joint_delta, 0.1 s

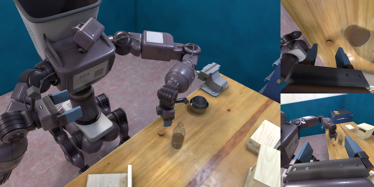R joints 49 55 23 128 -54 67 -23, 509 -224 420, 9 99 -8, 99 -8 7, 94. L joints 86 65 -63 120 -99 91 131, 591 174 99, 1 4 -100, 84 -54 -1, 54. Torso joints 141. Camera 1006 -372 895, -55 49 -68, 67 74 0

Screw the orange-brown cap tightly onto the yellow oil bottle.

R500500500500500500500500 L492467495490488491546500
